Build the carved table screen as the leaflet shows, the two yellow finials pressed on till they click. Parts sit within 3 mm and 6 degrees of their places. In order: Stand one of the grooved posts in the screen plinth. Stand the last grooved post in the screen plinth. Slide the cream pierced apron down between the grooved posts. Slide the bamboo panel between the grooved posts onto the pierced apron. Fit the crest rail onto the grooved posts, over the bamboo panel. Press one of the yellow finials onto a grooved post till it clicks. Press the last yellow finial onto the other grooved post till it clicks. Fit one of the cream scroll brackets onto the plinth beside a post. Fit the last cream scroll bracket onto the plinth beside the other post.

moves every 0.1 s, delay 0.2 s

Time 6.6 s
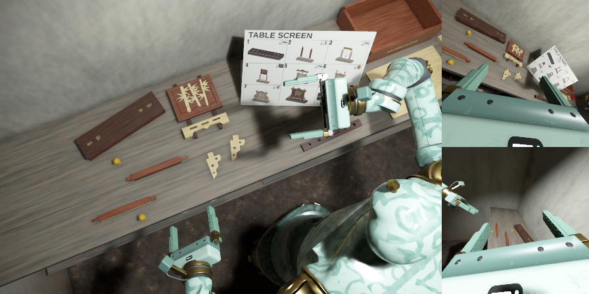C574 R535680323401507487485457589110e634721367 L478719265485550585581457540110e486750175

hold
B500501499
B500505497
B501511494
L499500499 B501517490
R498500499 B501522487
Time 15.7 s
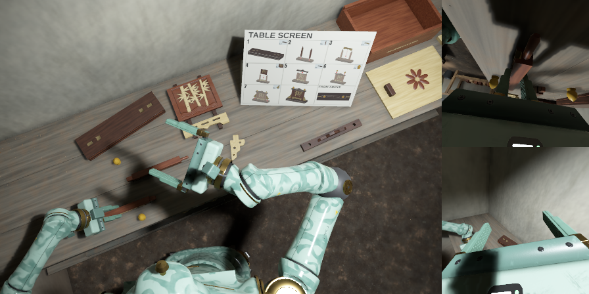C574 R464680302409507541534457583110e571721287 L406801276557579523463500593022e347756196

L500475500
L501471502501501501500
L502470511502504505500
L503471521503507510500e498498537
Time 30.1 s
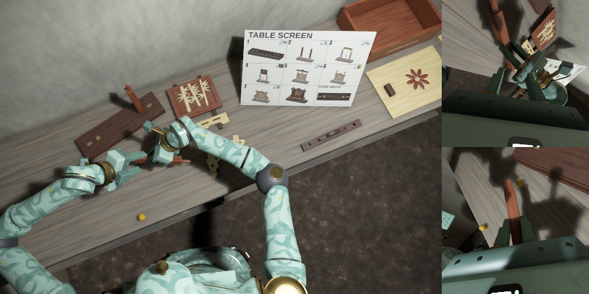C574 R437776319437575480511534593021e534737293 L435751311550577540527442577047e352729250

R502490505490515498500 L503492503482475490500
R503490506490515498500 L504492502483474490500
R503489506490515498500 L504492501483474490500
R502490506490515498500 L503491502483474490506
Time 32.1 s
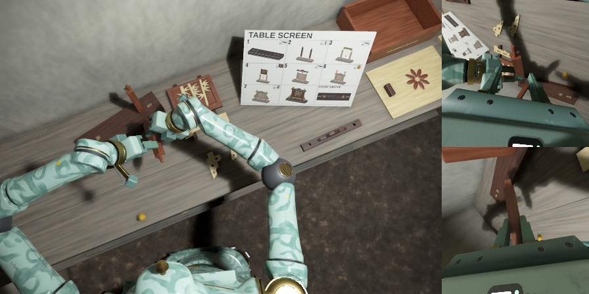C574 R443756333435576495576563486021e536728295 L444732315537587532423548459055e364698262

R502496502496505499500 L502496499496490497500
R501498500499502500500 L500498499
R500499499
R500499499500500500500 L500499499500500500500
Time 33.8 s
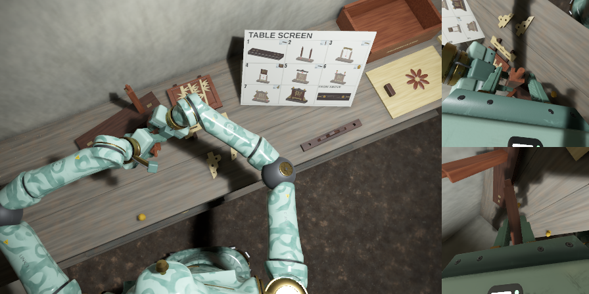C574 R443754334436577497574561472021e536727295 L449743320536588533439548437055e368702267

hold
L500501500499500500460
L500501500499500500460
L500501500500500501460
L500499499500500501475
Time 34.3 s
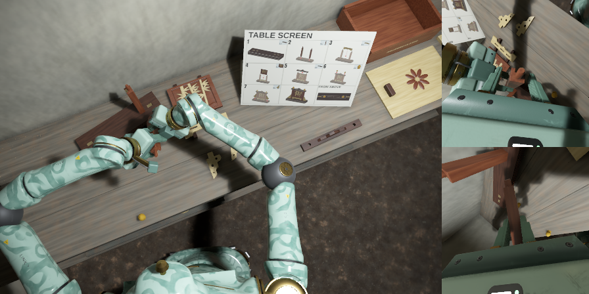C574 R443754334436577496574561472021e536727295 L449743321536587532439548437040e368703267

L501499499
L500499499500500500500
L500500499
hold
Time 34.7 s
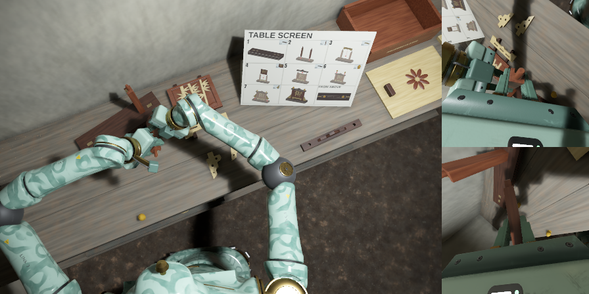C574 R443754334436577497574561472021e536727295 L449743321535588532439548437024e368703267

hold
hold
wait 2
R500499500500500500521
hold
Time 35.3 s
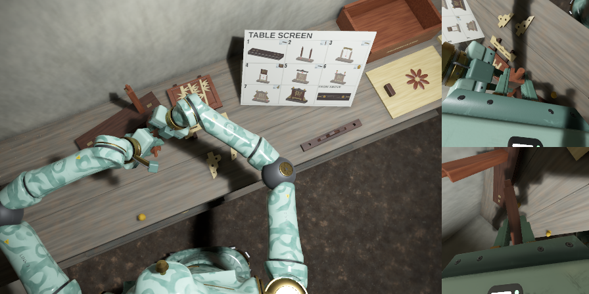C574 R443754334436577497574561472021e536727295 L449743321536588532439548437024e368703267

hold
hold
R502498499
R504496499
R508491499
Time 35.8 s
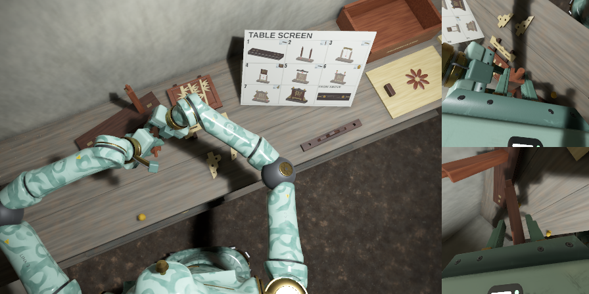C574 R443753334436577497574561472042e536727295 L449743320535588532439548437024e368703267

R512484500 L499498500
R515481500 L495497502499497498500
R514483499 L487495505497493495500
R510487500 L477492510494488492500
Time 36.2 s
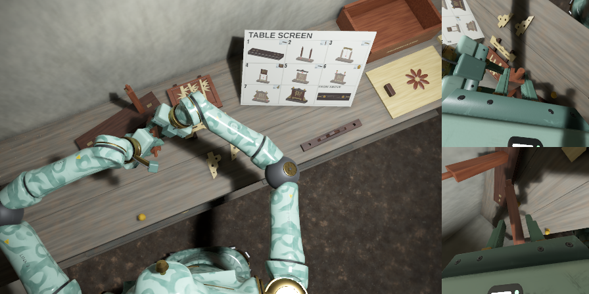C574 R448748334436577497574561472042e541724295 L448743321536588532439548436024e367703266

R505493500 L466488516491482488500
R502497499 L458486519489478486500
L455486520488476485500
L454489522488475484500
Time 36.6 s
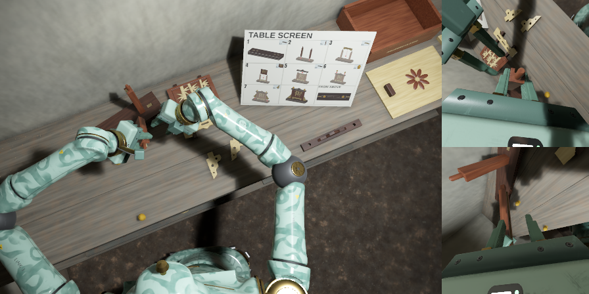C574 R451744334436577497574561472042e543722295 L436739326542585531463547420024e360704260

L454496522488476485500
L454505522488476485500
L455514522488476485500
L455519521488476485500
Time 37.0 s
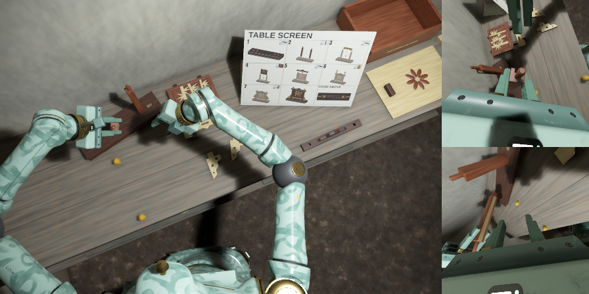C574 R451744334436577497574561472042e543722295 L415736336551580532506534406024e355707255

L455521521489476485500
L461518519490479487500
L469514514492484490500
L481509509495490494500
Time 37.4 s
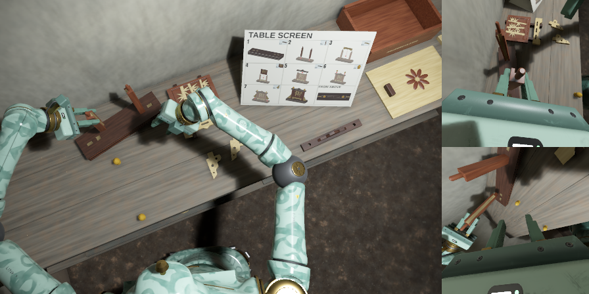C574 R451744334436577497574561472042e543722295 L395745345557573538546510412024e353713254

L492504504498495498500
L498501501500498500500
L500499499500499500500
hold
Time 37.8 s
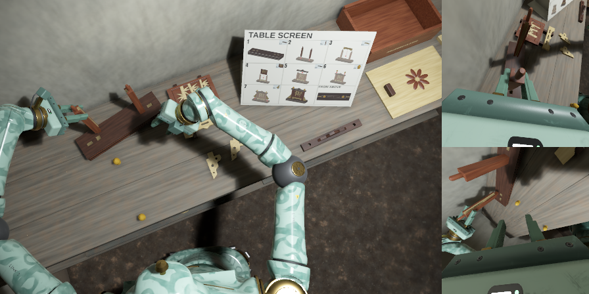C574 R451744334436577497574561472042e543722295 L387748349558571541558500418024e354715255

hold
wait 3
L501499499
hold
hold
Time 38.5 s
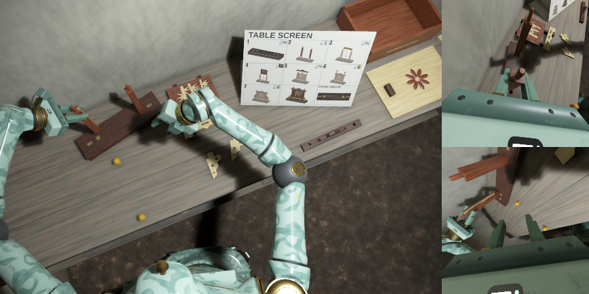C574 R451744334436577497574561472042e543722295 L387748348558571541558500419024e354715255

L499499495
L498500490501499499500
L497502487
L496503487500499499500
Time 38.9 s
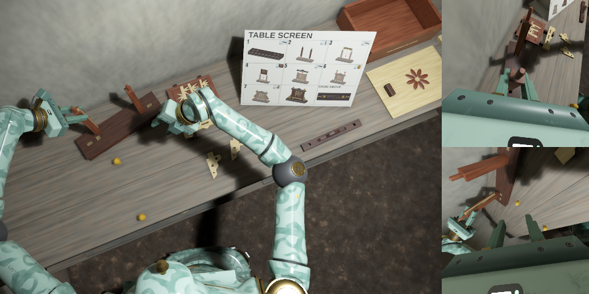C574 R451744334436577497574561472042e543722295 L387749347558570542559500419024e352715252

L498504491
L499504495
L500502498
hold
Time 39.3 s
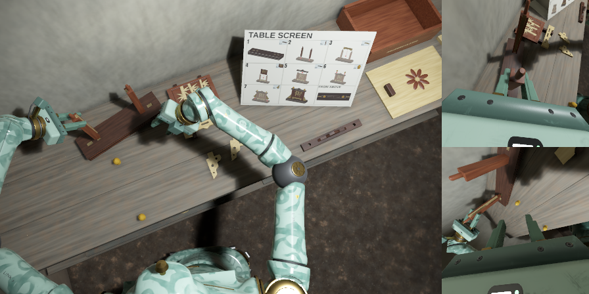C574 R451744334436577497574561472042e543722295 L386750343558570543559500420024e349716248

hold
L500501499
L500503499
L500504499
L500504499
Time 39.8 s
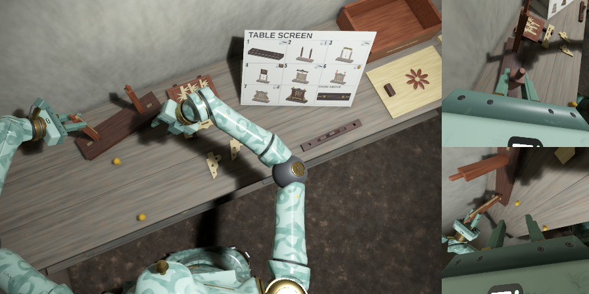C574 R451744334436577497574561472042e543722295 L386751343558570542559500420024e349717248

L501504499501500500500
L501507500
L500500500
hold
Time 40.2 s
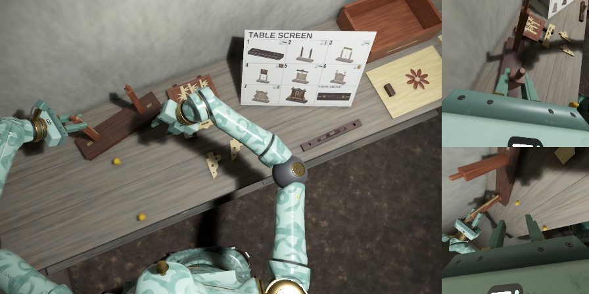C574 R451744334436577497574561472042e543722295 L386752342558569543560501420024e349717248

hold
hold
hold
hold
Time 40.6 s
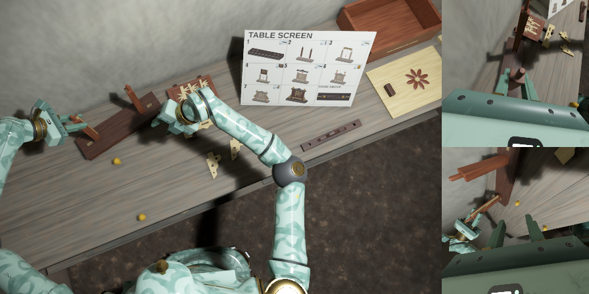C574 R451744334436577497574561472042e543722295 L386752343558569543559500420024e349717248

L500499501
L501497502
L502494505
L503491508499500500500
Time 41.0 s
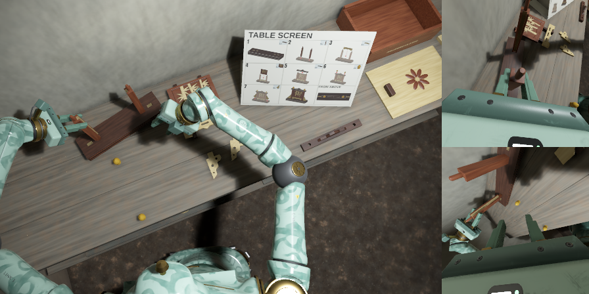C574 R451744334436577497574561472042e543722295 L386752343558569543559500420024e349717248

L505491510499501500500
L505493510
L503495507
L502497503
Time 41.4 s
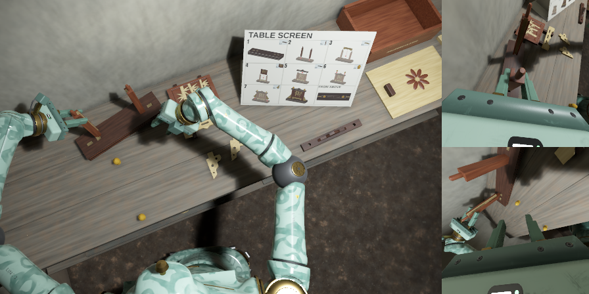C574 R451744334436577497574561472042e543722295 L387749347558570542559499419024e352716253

L501498501
hold
hold
hold
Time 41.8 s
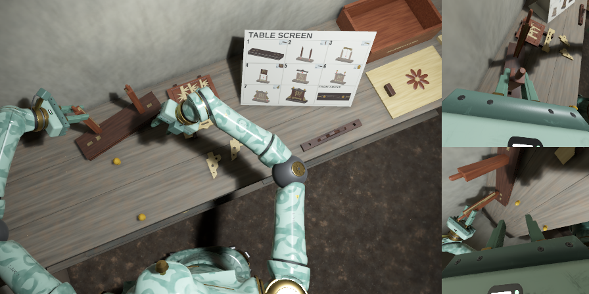C574 R451744334436577497574561472042e543722295 L388748348558570542559499419024e353716254

L498500494
L496501490
L494503488501499500500
L495504488
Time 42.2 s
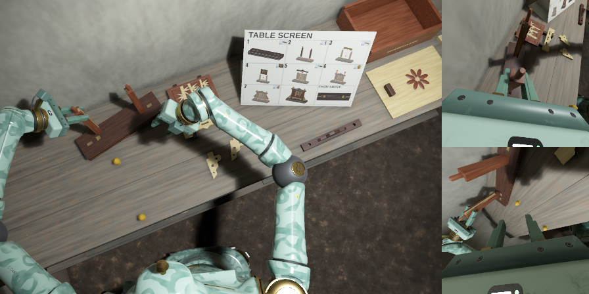C574 R451744334436577497574561472042e543722295 L387749346558570542559500419024e352716252

L496504491500499499500
L498504495
hold
hold
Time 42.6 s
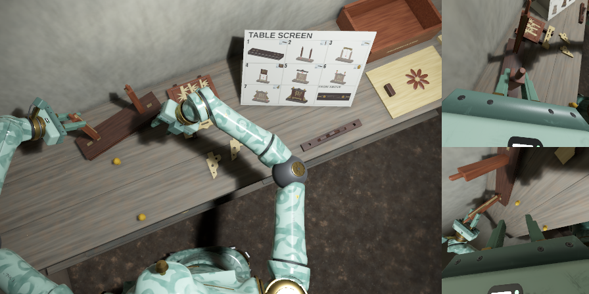C574 R451744334436577497574561472042e543722295 L385751343558569543560500420024e349717248

hold
L500501499
L500503499
L501504499
L501505499
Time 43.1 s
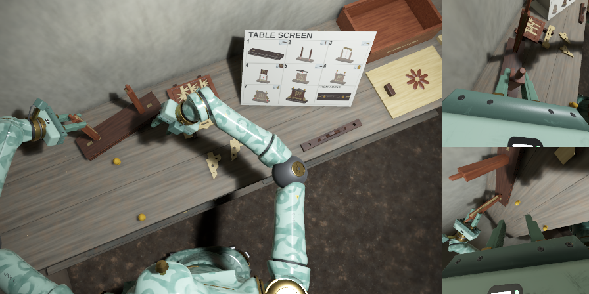C574 R451744334436577497574561472042e543722295 L385752343558569543560500420024e349717248

L500505499
L500505499
L500504499
L501505499
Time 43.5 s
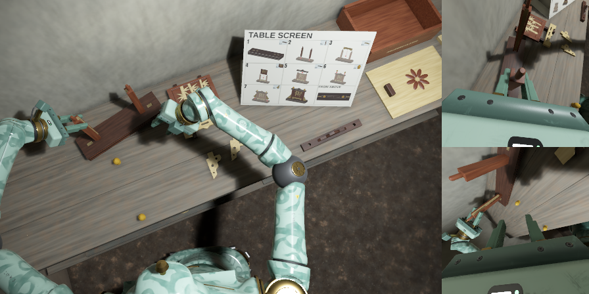C574 R451744334436577497574561472042e543722295 L385754343558569543560500420024e349719248

L501505499
L500505499499500500500
L500505499
L501505499
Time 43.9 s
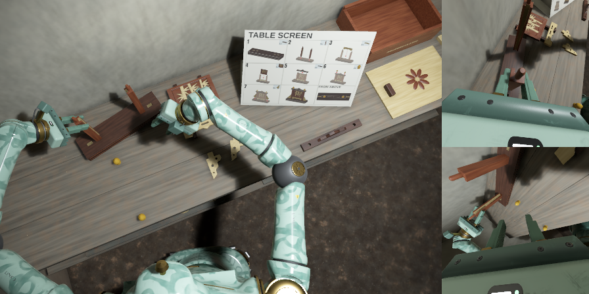C574 R451744334436577497574561472042e543722295 L385757343558569543560500420024e349720248

L501503499
hold
hold
L500501499
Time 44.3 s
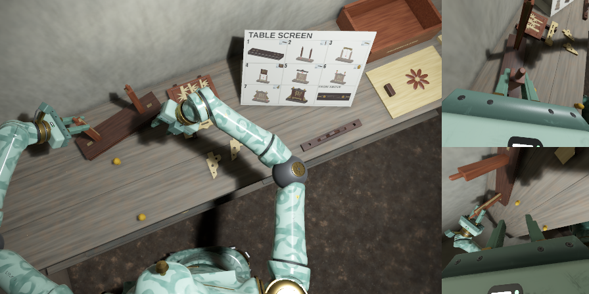C574 R451744334436577497574561472042e543722295 L385758343558569544560500420024e349720248

L500501500500500500524
L500500500
hold
hold
L500498499
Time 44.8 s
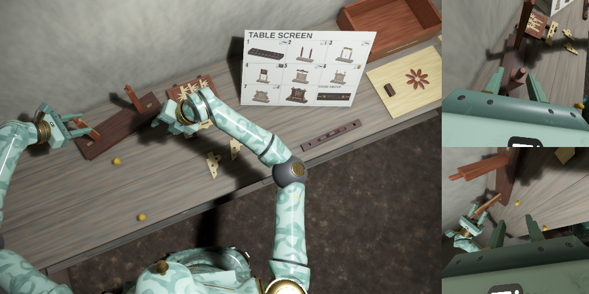C574 R451744334436577497574561472042e543722295 L385758343558569543560500420048e349720248

L497491496
L493482494
L489475492
L487472490
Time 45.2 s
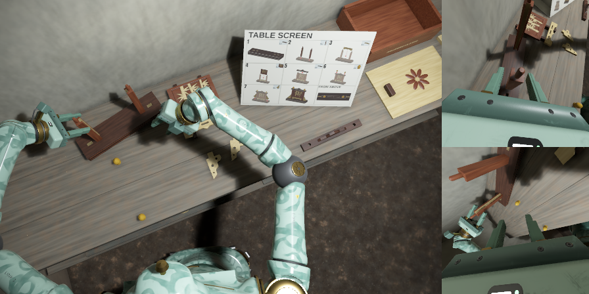C574 R451744334436577497574561472042e543722295 L384754342558569544560500420048e348719246

L486470490
L486470490
L488474491
L490480492
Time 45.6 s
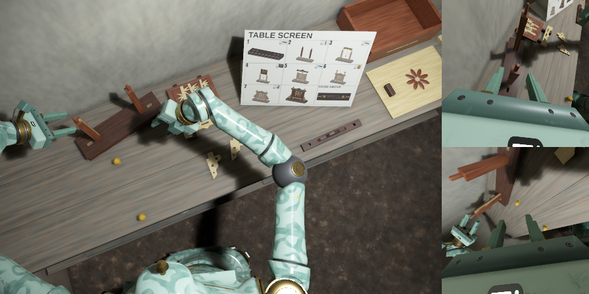C574 R451744334436577497574561472042e543722295 L378741337558569544560500420048e346714243

L495488495
hold
hold
hold
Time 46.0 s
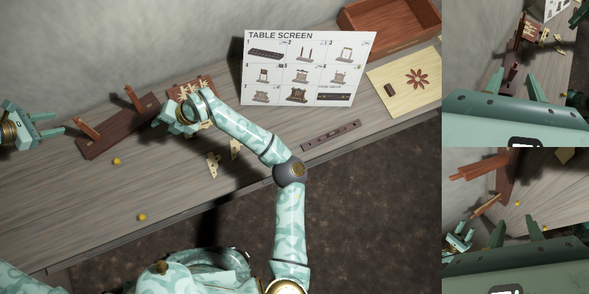C574 R451744334436577497574561472042e543722295 L375736335558569544560500420048e345712241

R509502497505498498500 L516499502497501497500
R518505494510495496500 L534498506494501493500e509495516
R526507493513493495500 L548497508492502491500
R530509492515492494500 L555496509491503489500
R531510491516492493500 L558497509490503488500
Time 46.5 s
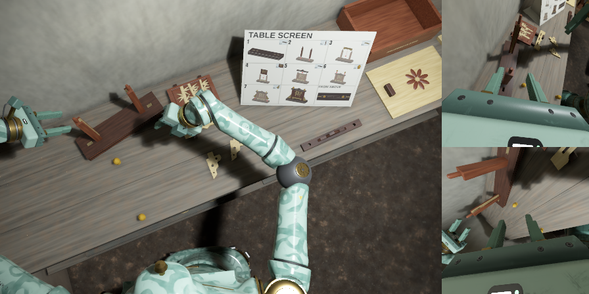C574 R457746333439579502578560482042e551722294 L385735337563567538559491419048e349711247

R531509491517492492500 L558497509490502488505
R531509491517491492500 L557502508492503490500
R531509491516491493500 L554509506495504493506
R532509491517491493500 L548522504500504498500
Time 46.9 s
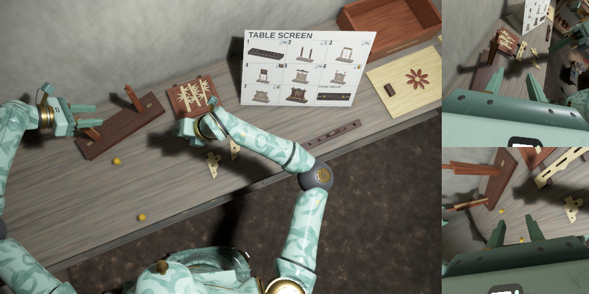C574 R470750329447583516585552507042e565721290 L411734342576559526551469420053e358713260

R532508491517492492500 L543532502505504503504
R531508491516492492500 L540538500507504506500e512510510
R530508491516491493500 L538543499508505508500
R530508491517491493500 L537544499509505509500
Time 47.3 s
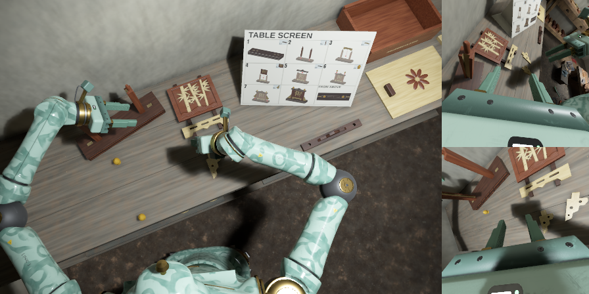C574 R485754325454583532588537531042e578721282 L432746344578559521546470416061e365718266

R531507492517492493500 L537544499509505509500
R530507491516492493500 L537543499509505509500
R528507491516492493500 L535541499509505508500
R523506493513494494500 L529533499507504506500
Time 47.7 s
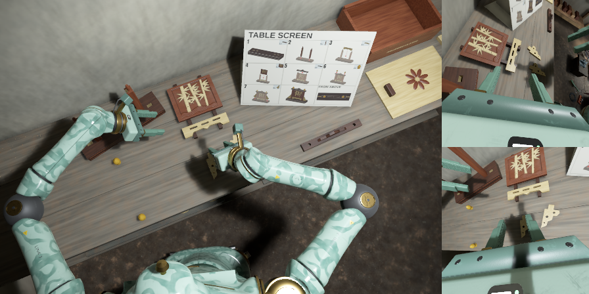C574 R498758322457577547585517549042e591722271 L449766345571567523542487410061e374724272

R517504495509495496500 L521524499506502505500
R509502497505497498500 L511514500504501503500
R504501498 L504505500
L500501500500500501500
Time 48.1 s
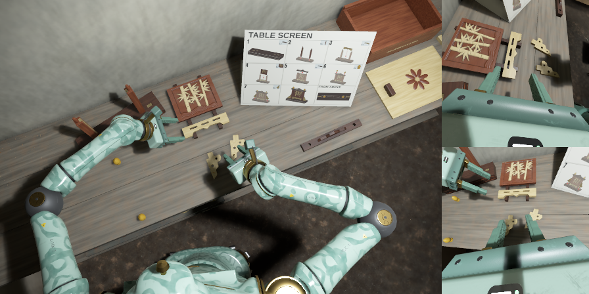C574 R508760319458571557581501558042e598723263 L460779345566570526538499407061e381728275

hold
hold
hold
hold
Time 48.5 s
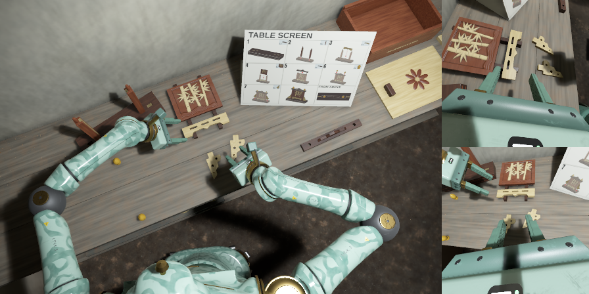C574 R508760319458571557581501559042e599723262 L461780345565571526538500407061e382728275

L499500500
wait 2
R500499500501500500500 L499499499
hold
L500501500
L502510503
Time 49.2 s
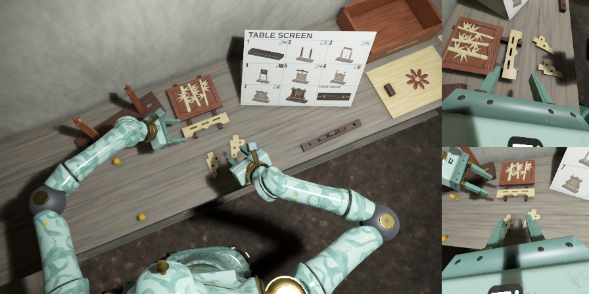C574 R508760319458570557581500559042e599723262 L460780345565571526538500407061e381728275

L504520506500499500500
L506525507500498499500
L507524507
L507521505
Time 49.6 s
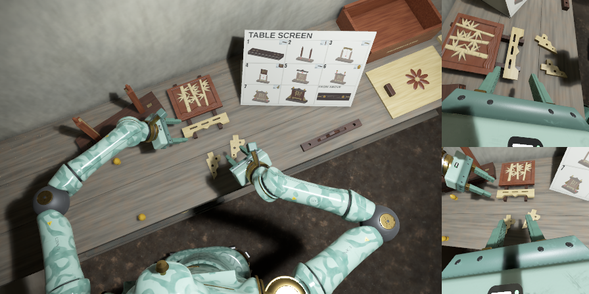C574 R508760319458571557581500559042e599723262 L462786347565571527538499408061e385733276

L507517503
L505512502
L504508501
hold
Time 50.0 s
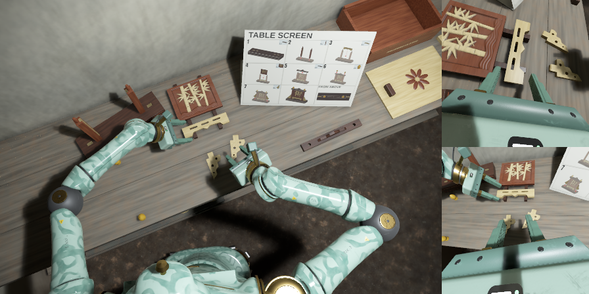C574 R508760319458571557581500559042e599723262 L464795349565571527539499408061e391739277

L500500500
hold
L500499500500499500460
L500500500500499500460
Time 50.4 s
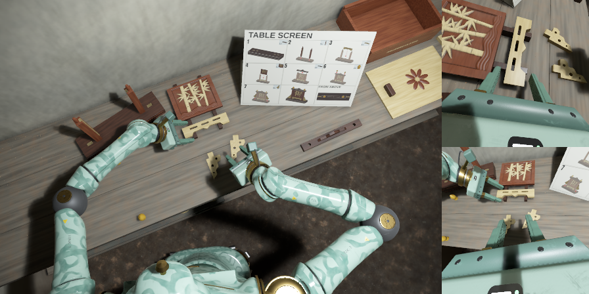C574 R508760319458570557581500559042e599723262 L465797350565571527539499408061e392740277

L500500499500500500460
L500500499500500500490
L500500499500500500490
L500500500500500501490
hold
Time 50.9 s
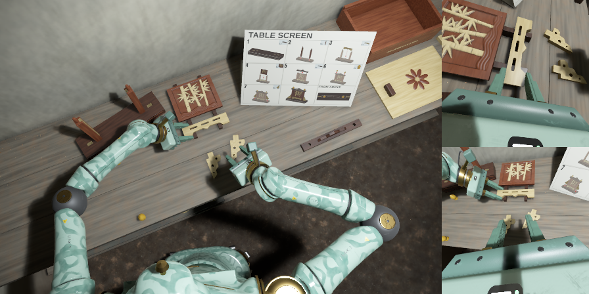C574 R508760319458570557581500559042e599723262 L465797349565571528540499408039e391739277

L500500500500500500500
hold
hold
R498497498496497500500 L500492499
R497494497492494501500 L500484499e495486502
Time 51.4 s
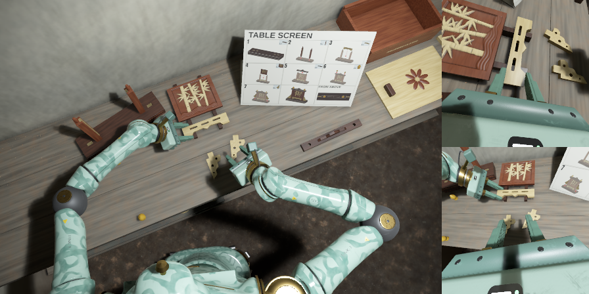C574 R508760319458570557581500559042e599723262 L465797350565571528540499408039e392739277

R496490496489492503500 L499476500
R495488495488491503500 L500472498501502500500
R495487495487490503500 L501470495504505501500
R495487494486490503500 L502469491507509501500
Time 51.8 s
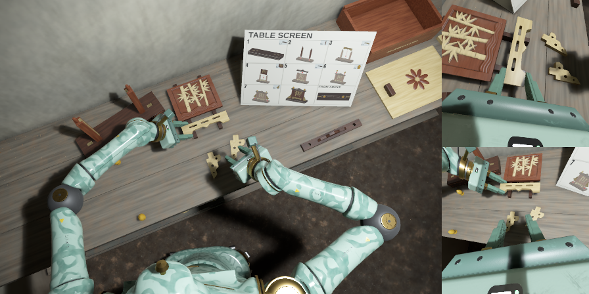C574 R507757318452576543575510565042e598720263 L465789350565571528540500408039e389733277

R494487494486490504500 L504469484510516501500
R494487494486490504497 L505468479514521502500
R495486494486490503500 L506468475517524503500
R496486494486490503500 L506467474518526503500
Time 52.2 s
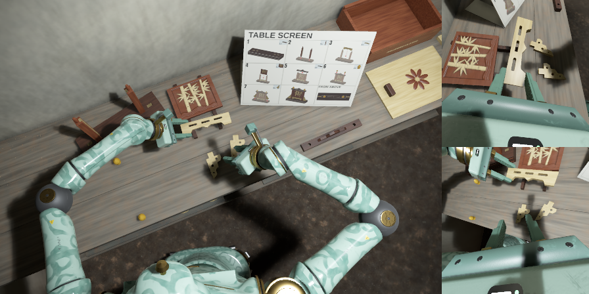C574 R504752316442580519563529572042e595718267 L467776344568569524522513403039e383727276

R495486494486489504500 L506467473518527502500
R495486494487489504500 L506468473518527502500
R496485494487490503500 L506468474518526503500
R497485494486490503500 L506468474518526503500
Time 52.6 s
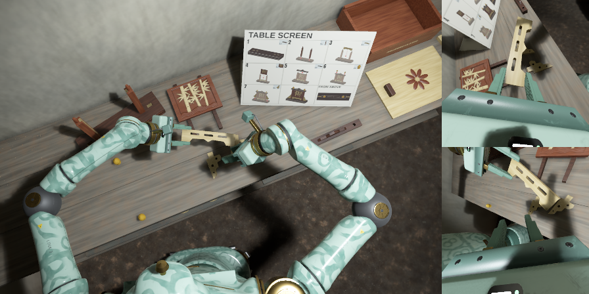C574 R502745313437577492549547573039e590717273 L469761333572567516483540410039e378725274

R497486494486490503500 L506469474518526503500
R496486495488491503500 L505471475516525503500
R497489496490493502500 L504476480513520502500
R498492496493495501500 L503483486509514501500
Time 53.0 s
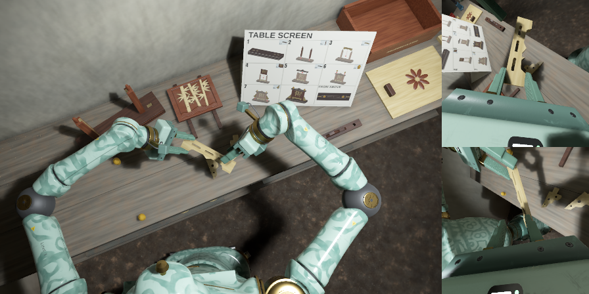C574 R501739311437570467535564568039e583716279 L472748322573568506450559437039e377720274

R499495497496497501500 L502490492505508500500
L501496496502503500500
L501499498
R500500500500500500500
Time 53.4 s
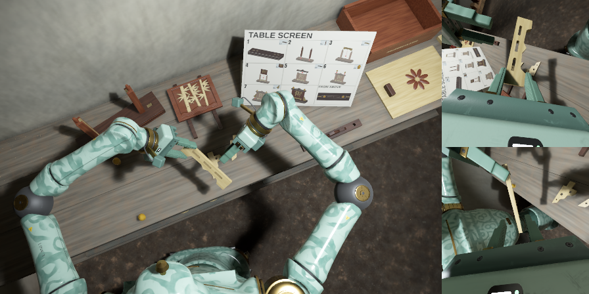C574 R500736310438565456529571564039e581715281 L473742317572569501439565455039e378718274

hold
R500499499
Re500496500
hold
